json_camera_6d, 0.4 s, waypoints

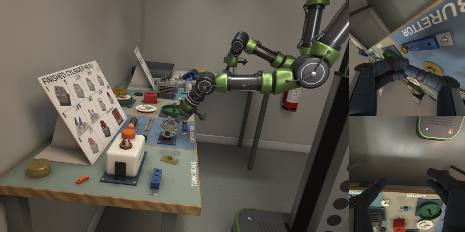R 309 -199 1364, -9 94 34, 11 35 -93, 73, tips 0 -46 146, 12 45 147, -12 45 147. L 47 2 1079, -9 35 93, -70 64 -31, 0, tips 0 4 127, 12 -5 129, -12 -4 129. Base. Camera 426, 9 -94 -34
{"right": {"position": [0.309, -0.199, 1.364], "rotation": [0.990, 0.046, 0.133, 0.108, 0.349, -0.931], "gripper": 0.073, "thumb": [0.000, -0.046, 0.146], "index": [0.012, 0.045, 0.147], "middle": [-0.012, 0.045, 0.147]}, "left": {"position": [0.047, 0.002, 1.079], "rotation": [0.705, 0.683, -0.188, -0.702, 0.639, -0.314], "gripper": 0.000, "thumb": [0.000, 0.004, 0.127], "index": [0.012, -0.005, 0.129], "middle": [-0.012, -0.004, 0.129]}, "base": [0.000, 0.000, 0.000]}

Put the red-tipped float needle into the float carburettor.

{"right": {"position": [0.309, -0.199, 1.364], "rotation": [0.991, 0.050, 0.124, 0.099, 0.350, -0.932], "gripper": 0.074, "thumb": [0.000, -0.046, 0.146], "index": [0.012, 0.045, 0.147], "middle": [-0.012, 0.045, 0.147]}, "left": {"position": [0.046, 0.016, 1.083], "rotation": [0.708, 0.681, -0.187, -0.698, 0.637, -0.327], "gripper": 0.000, "thumb": [0.000, -0.002, 0.124], "index": [0.012, 0.000, 0.127], "middle": [-0.012, 0.000, 0.127]}, "base": [0.000, 0.000, 0.000]}
